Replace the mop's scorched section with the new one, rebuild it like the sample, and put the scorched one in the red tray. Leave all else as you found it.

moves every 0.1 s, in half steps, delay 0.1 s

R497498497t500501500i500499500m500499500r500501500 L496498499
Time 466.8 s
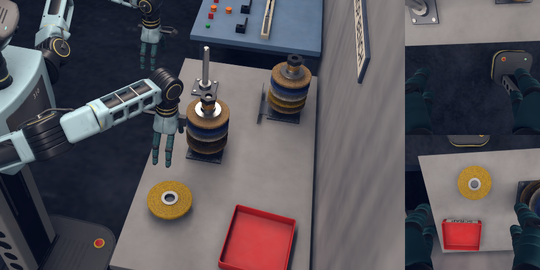C546 R473743471500600500525500597112t519434631i519566631m481566631r481434631e409690428 L454754588500600500475500403111t519566631i519434631m481434631r481566631e381697611

R494500484500502500500t500512500i500488500m500488500r500512500
R490502460500506500500
R485504430500512500500t500511500i500489500m500489500r500511500
R482506402500516500500t500510499i500490499m500490499r500510499
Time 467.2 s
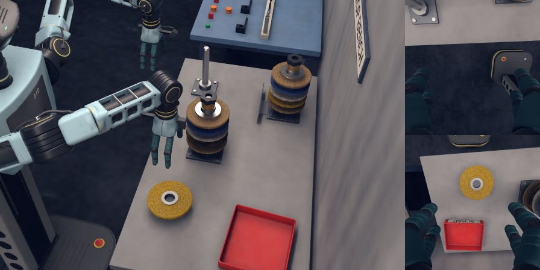C546 R472743467500600500527500596095t519445631i519556632m481556632r481444632e409689425 L454755588500600500475500403111t519566631i519434631m481434631r481566631e381697611

R478508387500520500500t500511500i500490500m500490500r500510500
R477508380500520500500t500511500i500489500m500489500r500511500 L499498498
R477508382500520500500t500512500i500489500m500489500r500511500
R477508382500520500500t500505500i500490500m500490500r500510500
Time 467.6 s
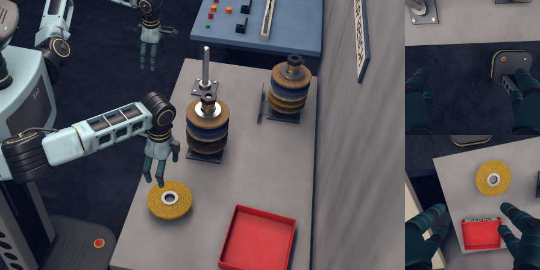C546 R469745448501600500538499593072t519457631i519545631m481545631r481455631e404687410 L454754588500600500475500403111t519566631i519434631m481434631r481566631e381697611

R480508396499518502500t500505500i500496500m500496500r500504500
R483504415499516502500i500496500m500496500r500504500
R488502443t500509499i500489499m500489499r500511499
Rt500501500i500499500m500499500r500501500
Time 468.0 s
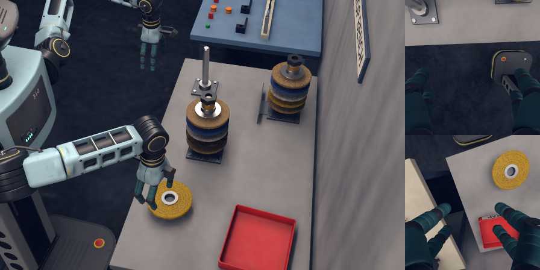C546 R466746431500600501547499588059t519463631i519538631m481538631r481462631e397687398 L454754588500600500475500403111t519566631i519434631m481434631r481566631e381697611

R494500490498502499500t500509499i500486498m500486498r500514498
Rt500497500i500503500m500503500r500497500
hold
hold
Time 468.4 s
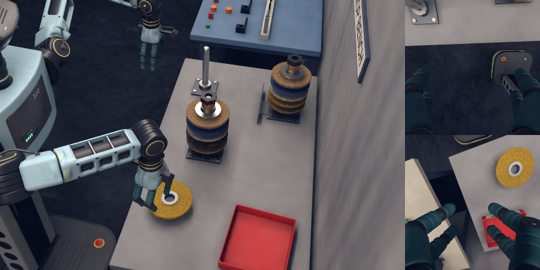C546 R466746429500600500549500587047t519468631i519531631m481531631r481469631e396687396 L454754588500600500475500403111t519566631i519434631m481434631r481566631e381697611

hold
hold
R497498497
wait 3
L497500497
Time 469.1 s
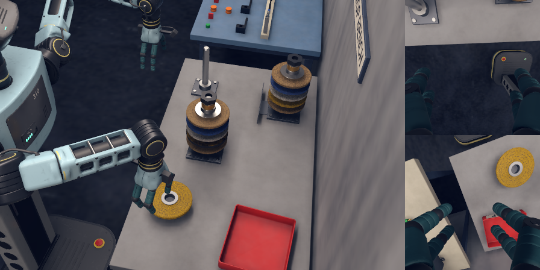C546 R465746428500600500549500587055t519464631i519536631m481536631r481464631e396687396 L454754588500600500475500403111t519566631i519434631m481434631r481566631e381697611

L499508481494500500500
L502524445479500503500e519514505
L505546392457498507500e537528508
L504562332430494515500e558546509
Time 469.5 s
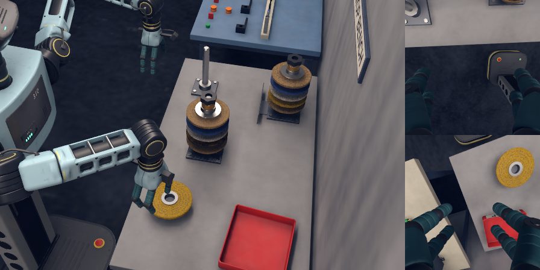C546 R465746428500600500549500587055t519464631i519536631m481536631r481464631e396687396 L454757582499600493475493403111t519566631i519434631m481434631r481566631e382698611

L494564275406484527500e572572510
L482546235388470543500e581596507
L471514215374452564500e579616500
L473478220369434592500e571634489
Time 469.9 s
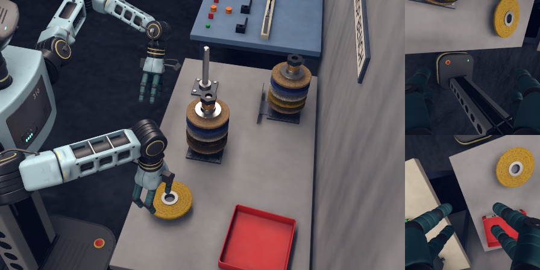C546 R466746428500600500549500587055t519464631i519536631m481536631r481464631e396687396 L453767542485579441493439421111t519566631i519434631m481434631r481566631e394709613

L489452249371420622500e558652476
L514452293382414653500e536668464
L537476340399414681500
L542520377417426700500
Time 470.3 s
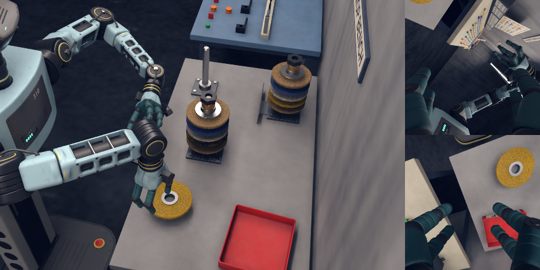C546 R466746428500600500549500587055t519464631i519536631m481536631r481464631e395687396 L453758498494504400572431493111t519566631i519434631m481434631r481566631e405735609

L526568399434444708500
L493604407447464705500
L454614407456484695500
L421602407462500676500
